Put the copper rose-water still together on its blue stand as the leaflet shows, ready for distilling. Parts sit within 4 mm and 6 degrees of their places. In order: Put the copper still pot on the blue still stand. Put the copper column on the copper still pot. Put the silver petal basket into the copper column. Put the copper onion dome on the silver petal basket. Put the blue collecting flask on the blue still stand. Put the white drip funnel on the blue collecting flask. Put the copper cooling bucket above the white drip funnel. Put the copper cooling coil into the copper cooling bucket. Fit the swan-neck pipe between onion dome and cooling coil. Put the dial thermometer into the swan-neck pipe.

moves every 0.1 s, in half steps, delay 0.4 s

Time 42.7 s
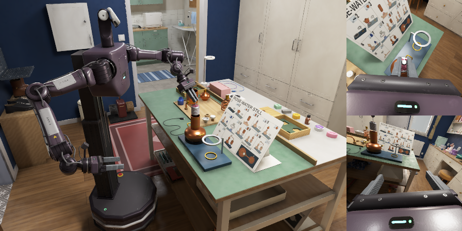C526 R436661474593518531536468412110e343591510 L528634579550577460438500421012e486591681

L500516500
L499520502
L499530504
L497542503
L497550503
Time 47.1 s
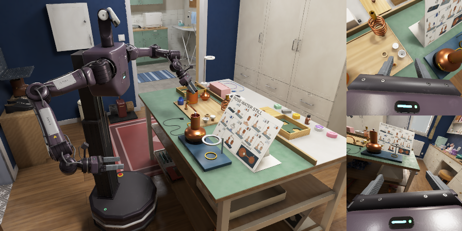C526 R436661473593518532536468412110e343591509 L533646651559579485476500403055e456591727

L518512606499478502500
L518512606499478502500
L518514606500480500500
L518516606500480500500
L518518606499480502500
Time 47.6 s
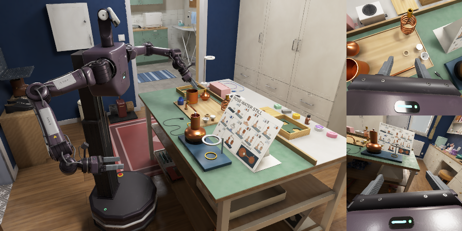C526 R436661474593518532536468412110e343591509 L538649681560580497495500400055e443588735

L518520604499480502500
L521522603502480501500
L523524601502480501500
L524530599499480502500
L524534597499480502500e520504493
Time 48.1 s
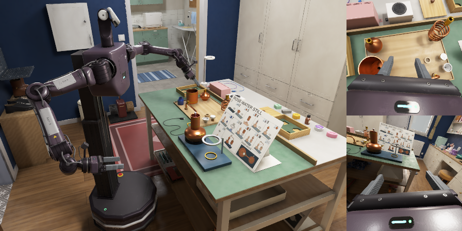C526 R436661474593518531536468412110e343591509 L544654710558581508515499401055e437587738

L528540590500482500500
L531542578500486500500
L524544552500492500500
L520534528
L510518511
